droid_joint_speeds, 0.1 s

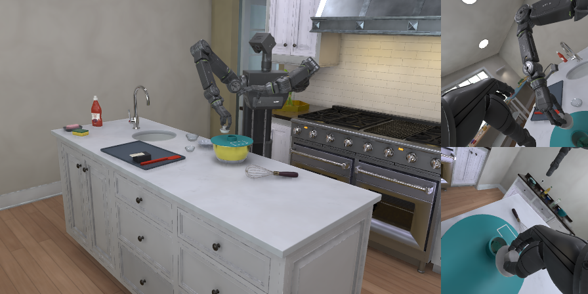R joints -11 137 -23 129 11 11 92, 396 -324 194, -1 -1 -100, 79 61 -1, 18, tips 13 23 104, 19 53 105, 5 55 105, -9 36 47, -18 35 43. L joints 118 -5 -127 64 36 52 81, 476 -223 357, -17 -56 -81, 23 78 -58, 81, tips 13 11 103, 18 -89 104, 3 -90 105, -10 -89 102, -24 -88 86. Torso joints 841. Base. Camera 2445 -728 711, -94 17 -29, 18 98 2

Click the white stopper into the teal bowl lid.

[-0.27, 0.05, 0.39, -0.04, -0.15, 0.01, 0.17, 0.95, 0.000, 0.000, 0.000, 0.000, 0.000, 0.000, 0.000, 0.000, 0.000, 0.000, 0.000, 0.000, 0.000, 0.000, 0.000, 0.00, 0.00, 0.00, 0.01, 0.00, -0.01, 0.00, 0.00, 0.000, 0.000, 0.000, 0.000, 0.000, 0.000, 0.000, 0.000, 0.000, 0.000, 0.000, 0.000, 0.000, 0.000, 0.000, 0.001, 0.000, 0.000, 0.00]
